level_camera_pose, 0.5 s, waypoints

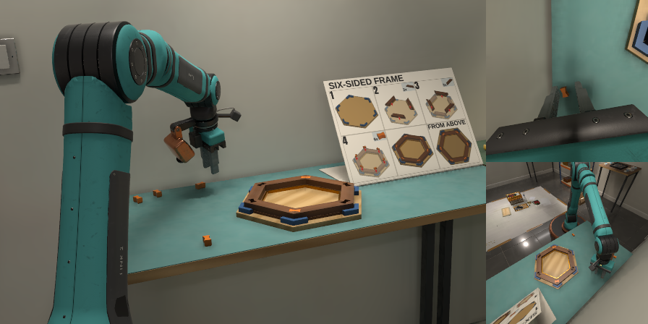R -112 390 1415, 2 96 28, 55 22 -80, 31. Camera 455, -2 26 96, 100 6 0
R472597604502596528555522420031

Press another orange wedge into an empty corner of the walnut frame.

R463602605498595532562526426031
